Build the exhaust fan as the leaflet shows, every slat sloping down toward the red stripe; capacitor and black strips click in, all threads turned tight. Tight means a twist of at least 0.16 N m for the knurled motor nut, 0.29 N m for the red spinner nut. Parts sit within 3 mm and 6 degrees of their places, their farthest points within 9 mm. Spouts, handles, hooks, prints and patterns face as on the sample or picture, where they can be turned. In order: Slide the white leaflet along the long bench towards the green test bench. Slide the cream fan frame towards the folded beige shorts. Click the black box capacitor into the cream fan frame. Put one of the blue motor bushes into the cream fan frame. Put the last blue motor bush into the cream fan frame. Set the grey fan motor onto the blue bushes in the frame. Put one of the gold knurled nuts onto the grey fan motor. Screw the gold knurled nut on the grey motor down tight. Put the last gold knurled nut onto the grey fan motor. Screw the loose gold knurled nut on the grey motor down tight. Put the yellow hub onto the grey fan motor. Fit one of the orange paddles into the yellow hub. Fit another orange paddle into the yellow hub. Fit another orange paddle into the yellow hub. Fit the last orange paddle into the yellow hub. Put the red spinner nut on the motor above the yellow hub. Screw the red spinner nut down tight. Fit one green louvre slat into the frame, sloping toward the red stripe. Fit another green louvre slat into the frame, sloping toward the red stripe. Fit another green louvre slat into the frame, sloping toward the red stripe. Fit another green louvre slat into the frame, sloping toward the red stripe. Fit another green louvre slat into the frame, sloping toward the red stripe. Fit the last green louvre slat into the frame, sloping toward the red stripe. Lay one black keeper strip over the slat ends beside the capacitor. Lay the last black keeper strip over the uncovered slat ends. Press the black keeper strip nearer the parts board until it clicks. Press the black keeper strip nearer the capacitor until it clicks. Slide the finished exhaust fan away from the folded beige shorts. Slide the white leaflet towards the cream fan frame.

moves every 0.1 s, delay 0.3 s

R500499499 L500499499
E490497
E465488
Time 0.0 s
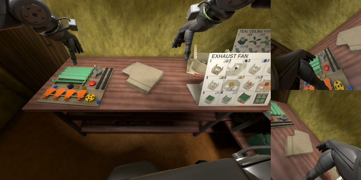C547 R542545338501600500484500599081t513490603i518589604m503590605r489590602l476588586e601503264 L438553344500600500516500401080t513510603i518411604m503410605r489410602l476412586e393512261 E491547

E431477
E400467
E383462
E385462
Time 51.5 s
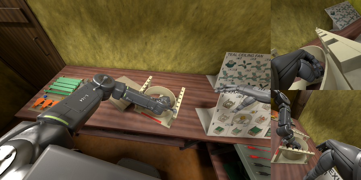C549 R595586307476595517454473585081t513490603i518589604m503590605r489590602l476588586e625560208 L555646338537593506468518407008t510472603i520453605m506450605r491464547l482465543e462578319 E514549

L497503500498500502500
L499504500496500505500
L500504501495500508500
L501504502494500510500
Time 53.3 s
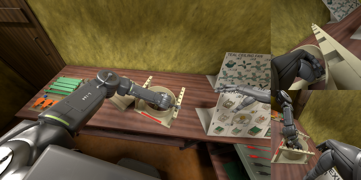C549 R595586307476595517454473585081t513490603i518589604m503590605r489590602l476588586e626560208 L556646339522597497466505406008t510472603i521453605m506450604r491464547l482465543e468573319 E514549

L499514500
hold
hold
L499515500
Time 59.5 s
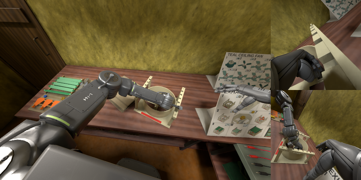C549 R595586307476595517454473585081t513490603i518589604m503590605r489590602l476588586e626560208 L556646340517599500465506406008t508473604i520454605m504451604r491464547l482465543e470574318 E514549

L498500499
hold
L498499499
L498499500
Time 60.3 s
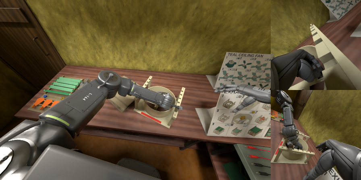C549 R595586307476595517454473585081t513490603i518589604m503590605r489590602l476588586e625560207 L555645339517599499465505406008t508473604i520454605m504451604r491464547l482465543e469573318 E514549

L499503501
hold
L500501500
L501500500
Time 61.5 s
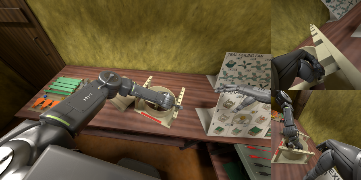C549 R595586307476595517454473585081t513490603i518589604m503590605r489590602l476588586e626560207 L556645340517599499465505406007t506472603i520455604m507450604r491464547l482465543e470574318 E514549

L499502499
hold
L499502500
L498502500
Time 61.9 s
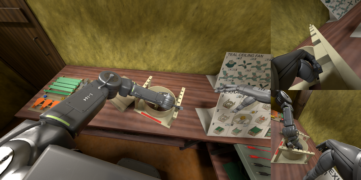C549 R595586307476595517454473585081t513490603i518589604m503590605r489590602l476588586e625560207 L556645339517599499465505406007t507473603i520455604m506450604r491464547l482465543e470574318 E514549

L499502499
L498500498
hold
L497500499t514461478m498522486
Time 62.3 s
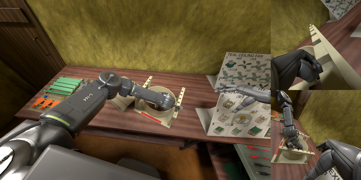C549 R595586307476595517454473585081t513490603i518589604m503590605r489590602l476588586e626560208 L556646339517599499465505406007t507473603i520455604m505450604r491464547l482465543e470574318 E514549

L497499500
L497500499
L497499499
L496498500m498520487
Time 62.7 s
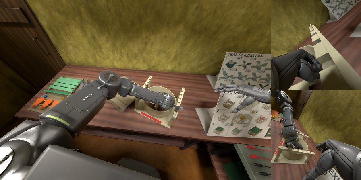C549 R595586307476595517454473585081t513490603i518589604m503590605r489590602l476588586e625560207 L556646339517599499465505406008t508473604i520455604m506451604r491464547l482465543e470574318 E514549

L497500501
L497501501
L498502500t507459476m498517489
L499503499
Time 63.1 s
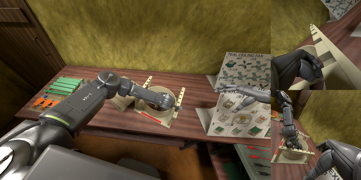C549 R595586307476595517454473585081t513490603i518589604m503590605r489590602l476588586e625560207 L555645339517599499465505406008t512474604i520454605m505453603r491464547l482465543e469574318 E514549

hold
L500503499
L501502499
L500501500t506460477
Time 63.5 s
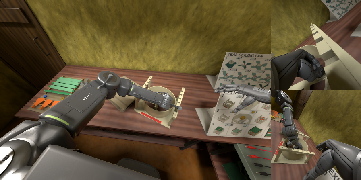C549 R595586307476595517454473585081t513490603i518589604m503590605r489590602l476588586e626560208 L555646339517599499465505406008t512474604i520454605m506453603r491464547l482465543e469574318 E514549

L499501501
L499500501
L499499502
hold
L498499502
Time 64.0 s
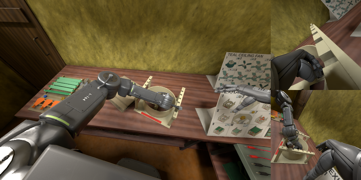C549 R595586307476595517454473585081t513490603i518589604m503590605r489590602l476588586e626560208 L555646339517599499465505406008t511474604i520454605m506453603r491464547l482465543e469574318 E514549

L499498502
L499500501
L500501500
L500502499
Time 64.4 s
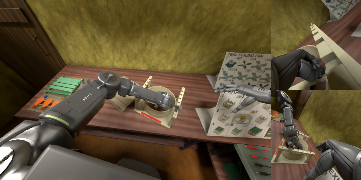C549 R595586307476595517454473585081t513490603i518589604m503590605r489590602l476588586e625560207 L555645340517599499465505406008t511474604i520454605m506453603r491464547l482465543e469574318 E514549

L499503499
L499503498
L500502497
L500501498
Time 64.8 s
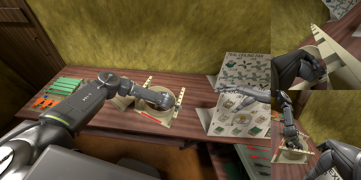C549 R595586307476595517454473585081t513490603i518589604m503590605r489590602l476588586e626560207 L555645340517599499465505406008t510474604i520454605m506452604r491464547l482465543e469574318 E514549

L501500499
L501501499t508460477i496518490
L501500499
L500499499
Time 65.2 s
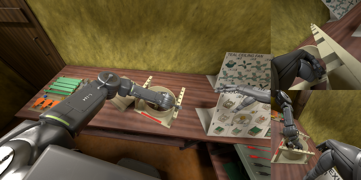C549 R595586307476595517454473585081t513490603i518589604m503590605r489590602l476588586e626560208 L555646340517599499465505406008t509474604i520454604m506452604r491464547l482465543e469575318 E514549

L500500499
L500499499
L500498498
L500500498
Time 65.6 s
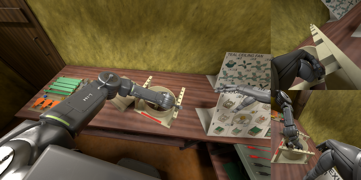C549 R595586307476595517454473585081t513490603i518589604m503590605r489590602l476588586e625560207 L556645340517599499465505406008t508473604i519455604m506452604r491464547l482465543e469575318 E514549

L500501498t512461477i497517491m497520487
L499502499
L499503499
hold
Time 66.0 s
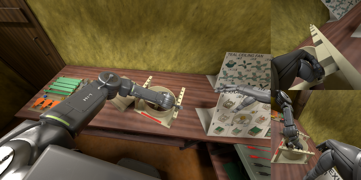C549 R595586307476595517454473585081t513490603i518589604m503590605r489590602l476588586e625560207 L556645340517599499465505406007t507473604i519455604m506451604r491464547l482465543e470575318 E514549

L499503500
hold
L500501499
L500501498
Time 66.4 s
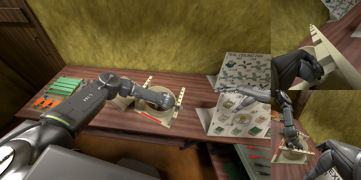C549 R595586307476595517454473585081t513490603i518589604m503590605r489590602l476588586e626560208 L556646340517599499465505406008t507473604i519455604m506451604r491464547l482465543e470575318 E514549

hold
L499500497
L500500497
L499499497
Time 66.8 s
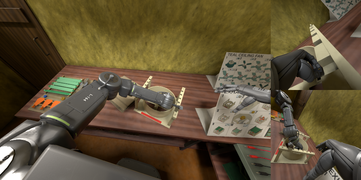C549 R595586307476595517454473585081t513490603i518589604m503590605r489590602l476588586e626560208 L556646340517599499465505406008t507473604i519455604m506451604r491464547l482465543e470575318 E514549

L499498497
L498499497
L497501498
L497502499
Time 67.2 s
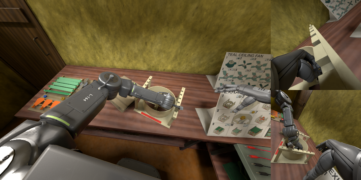C549 R595586307476595517454473585081t513490603i518589604m503590605r489590602l476588586e625560207 L556645339517599499465505406008t507473604i519455604m506451604r491464547l482465543e470575318 E514549

L498503500
L498504500
L499503499
hold
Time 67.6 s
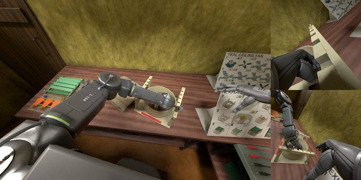C549 R595586307476595517454473585081t513490603i518589604m503590605r489590602l476588586e625560207 L556646339517599499465505406008t508473604i519455604m506451604r491464547l482465543e469575318 E514549

L500504499
hold
L499503499
hold
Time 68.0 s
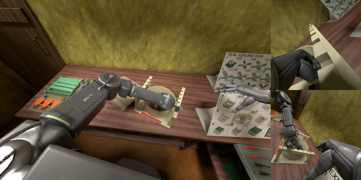C549 R595586307476595517454473585081t513490603i518589604m503590605r489590602l476588586e626560208 L556646339517599499465506406008t508473604i519455604m506451604r491464547l482465543e470575318 E514549

hold
L499504499500501500500t512460477
L499504499501501500500
L499505499
L499506499
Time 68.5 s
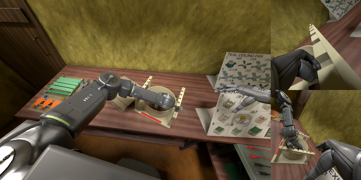C549 R595586307476595517454473585081t513490603i518589604m503590605r489590602l476588586e626560208 L556646339517599499465506406008t508473604i519455604m506451604r491464547l482465543e470575318 E514549

L499507499
L499508499500501500500
hold
L498509499500501500500
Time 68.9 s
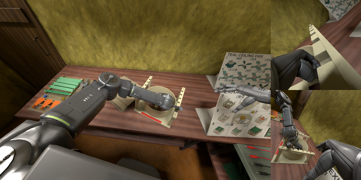C549 R595586307476595517454473585081t513490603i518589604m503590605r489590602l476588586e626560208 L556646339517598500464507407008t508474604i519455604m506452603r491464547l482465543e470576318 E514549

L499510499
L499511499501501500500t510460476i497518491m498517491
L499512499
L498513499501501500500
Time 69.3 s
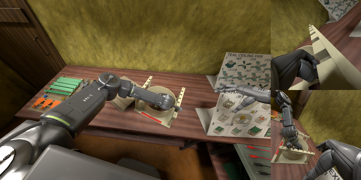C549 R596586307476595517454473585081t513490603i518589604m503590605r489590602l476588586e626560208 L556646339518598501463507407008t508474604i519455604m506452603r491464547l482465543e470576318 E514549

L499514500
L499514500500501501500
L498514500501501501500
L498515500
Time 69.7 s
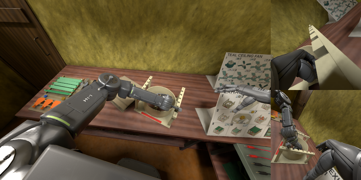C548 R596586307476595518454473585081t513490603i518589604m503590605r489590602l476588586e626560209 L557646339518598502463509408008t508474604i519455604m506452603r491464547l482465543e470577318 E514549

L498515500501500500500
L498515500501500500500
L499515501502500500500
L499515501
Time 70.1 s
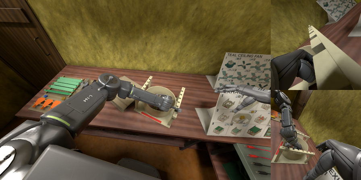C548 R596586307476595518454473585081t513490603i518589604m503590605r489590602l476588586e626560209 L556647339518598504462511408008t508475604i519456604m506452603r491464547l482465543e469577319 E514549

L498515500502500501500
L498515500502501501500
L498515500502501501500
L498515501502501500500
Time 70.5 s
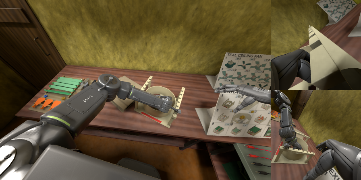C548 R596586307476595518454473585081t513490603i518589604m503590605r489590602l476588586e626560209 L556647339519598506462513409008t508475604i519457603m506453602r491464547l482465543e469578319 E514549

L498515501502500500500
L498515500502500500500
L498515500502500500500
L498515501
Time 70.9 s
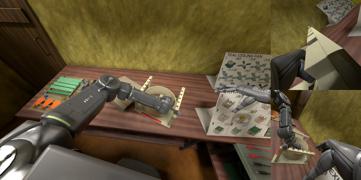C548 R596586307476595518454473585081t513490603i518589604m503590605r489590602l476588586e626560209 L556647339519598510461517410008t508475604i519457603m506453602r491464547l482465543e469578318 E514549

hold
L498511501500501500500
L498508501
L498505501
